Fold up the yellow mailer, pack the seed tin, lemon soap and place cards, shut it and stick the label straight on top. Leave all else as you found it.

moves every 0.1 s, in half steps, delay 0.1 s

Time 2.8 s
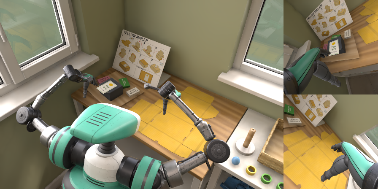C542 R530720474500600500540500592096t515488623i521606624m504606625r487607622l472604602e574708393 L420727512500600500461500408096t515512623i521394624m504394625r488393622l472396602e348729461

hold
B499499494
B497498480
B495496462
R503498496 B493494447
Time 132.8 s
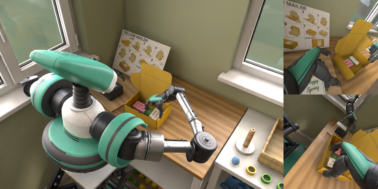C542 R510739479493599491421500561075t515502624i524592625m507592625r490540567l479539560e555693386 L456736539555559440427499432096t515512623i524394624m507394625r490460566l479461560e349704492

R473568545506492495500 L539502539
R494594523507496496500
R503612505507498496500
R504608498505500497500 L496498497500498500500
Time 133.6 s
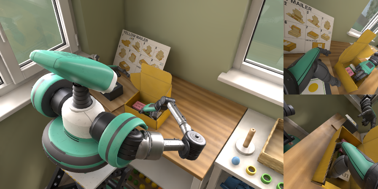C542 R505766488498600498417499556075t515501624i524592625m507590624r490540566l479539560e548705397 L462736546560550437428499431096t515512623i524394624m507394625r490460566l479461560e361713496

R505518496m499502502
Rt500501501m499503502
hold
Rm498503502
Rm498504502
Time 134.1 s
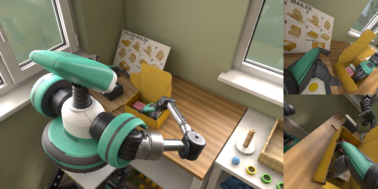C542 R505766488498600498417499556074t515502624i524592625m507590625r490540566l479539560e548705397 L462736545560550437428499431096t515512623i524394624m507394625r490460566l479461560e361713496

L504500503
hold
hold
Rm498505502 L502502504
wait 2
Rm498506502
Rt500499500
hold
L504502500
Rm498507501 L531502478
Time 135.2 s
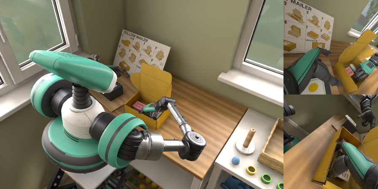C542 R505766487497600498417499556074t515502625i524592625m506591625r490540566l479539560e548705397 L462736546560550437428499431096t515512623i524394624m507394625r490460566l479461560e361713496

L562502449
L553502423498492501500
Rm498508501 L516502410498480501500
L501504406499472503500
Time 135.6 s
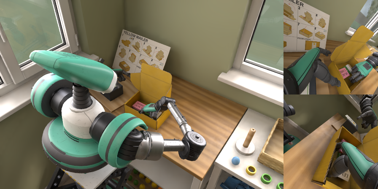C542 R505766487497600498417499556074t515502625i524592625m506591625r490540566l479539560e548705397 L471736534562550439431498428096t515512623i524394624m507394625r490460566l479461560e360714495

Rt499498499 L511504408500470500500
L527502424499476498500
Rm500507501 L538500441497482499500i501503501e495484504
Rt500499500 L543500457498486501500i501504501e514548484
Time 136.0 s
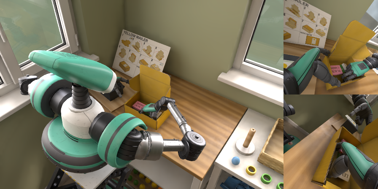C542 R505766487497600498417499556075t515502624i524592625m505592625r490540566l479539560e548705397 L473736518573550453446499416096t515512623i523392623m507394625r490460566l479461560e347701492

Rm500507502 L548502465500484500500
L558502478500480500500i502503501
L570500492500476500500i502504502
L571500512
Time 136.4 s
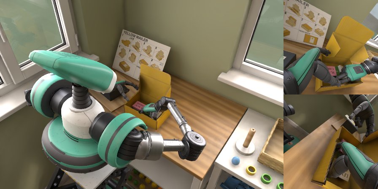C542 R505766488497600499417499556075t515502624i524592625m506592625r490540566l479539560e549705397 L483736512578549462457499410096t515512623i523394624m507394625r490460566l479461560e352716485

L559504529
Rm500507501 L544504541501498502500
L532502538i501499500
L519502524i500498499
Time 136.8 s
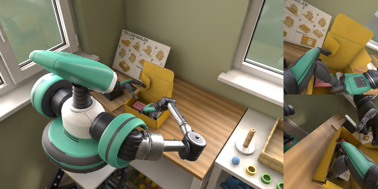C542 R505766488497600499417498556075t515502624i524592625m506592625r490540566l479539560e549705397 L494736517580549466462499408096t515512623i525397625m506395626r490460566l479461560e365728484

Li499497499
Rt499498500 Lm501496499
Lm501495499
hold
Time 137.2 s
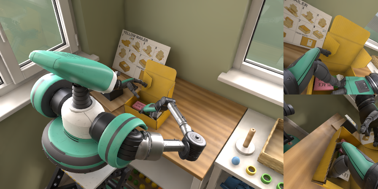C542 R505766488497600499417499556075t515502624i524592625m506592625r490540566l479539560e549705397 L496736519580550467462499407096t515512623i524396625m506396626r490460566l479461560e368729485

Rt499497500 L499502498m501495499
L483502470i500497499m501494499
Rm500506501 L462502441498502501500
Rm500506501 L430504421498510501500
Rt498497500 L417502421500518500500m500502500e393424486
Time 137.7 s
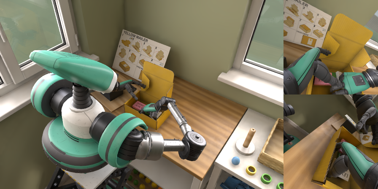C542 R505766488497600498417499556075t516502624i524592625m506592625r490540566l479539560e549705397 L492736513580550467462499407096t515512623i524394624m507391625r490460566l479461560e364729482

L441502449500516500500
L479502479m499503500
Rt498497500 Li500501500
L503502501
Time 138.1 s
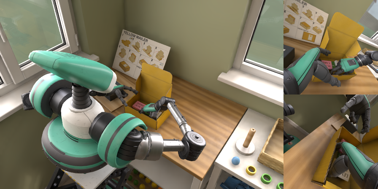C542 R505766488498600498417499556075t515502625i524592625m506592625r490540566l479539560e549705397 L480736502577550460455499411096t515512623i524393624m507393625r490460566l479461560e349718479

Rt498496500
Rt499499499i500498500m500501500
Rt500507500i500495500m500496500r500500498l500500498
Rt500515500i500491501m500492500r500500497l501500497
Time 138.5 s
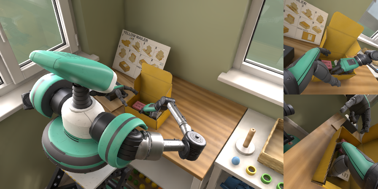C542 R505766488498600498417499556074t515502625i524592625m506592625r490540566l479539560e549705397 L480736502577550460454499411096t515512623i524394624m506394625r490460566l479461560e349718480

Rt500519500m500491500r500500497
Rt500516500i500497500m500492500r500500497l501501497
Rt500510500i500499500m500496500r500500497
Rt500505500i500501500m500501501r500500497l500500498
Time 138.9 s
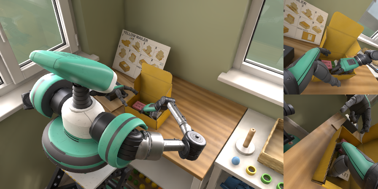C542 R505766488498600498417500556066t516506625i524587626m506586624r490540563l479539557e549705397 L480736502577550460454499411096t515512623i524394624m506394625r490460566l479461560e349718480

Rt500502500m500503501r500500497l500500498
Rt500501500i500502500r500501498l500501498
Rt499500500i500503500m500504501l500501499
Rt500499500r500501501l500500501
Rt500498500i500504500r500501502l500500502
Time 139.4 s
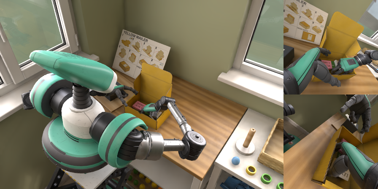C542 R505766488498600498417500556065t516506625i524587626m506586624r490541559l479540553e549705397 L480736502577550460454499411096t515512623i524394624m506394625r490460566l479461560e349718480

Rm500505501r500500503l500499503
hold
Rr500500502
Rt500497500r500500502l501500501
Rl501500501
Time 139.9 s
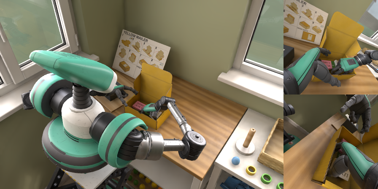C542 R505766488498600498417500556067t516506625i524588626m506586624r490541563l478539557e549705397 L480736502577550460454499411096t515512623i524394624m506394625r490460566l479461560e349718480

hold
Rl500500501
hold
Rr500500501
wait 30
R501502497 L483502506500506500500e483470511
R500484500496500502500 L465502510500514500500e466436521
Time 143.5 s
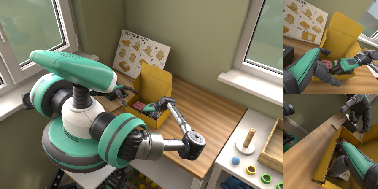C542 R505766488498600498417500556067t516506625i524589626m506586624r491541565l479539558e549705397 L480736502577550460454499411096t515512623i524394624m506394625r490460566l479461560e349718480

R497466504495502504500 L454502516501516502500e460408533
R496454506t500498500i500501500m500502500r500499502l500500501 L453500512500516500500e467388541
R497454504496502502500t500496500i500504500m500504500 L454502511498516501500e480374550
R497454504496502502500t500491500i500509500m500509500l500500501 L461504517499512503500e489398537
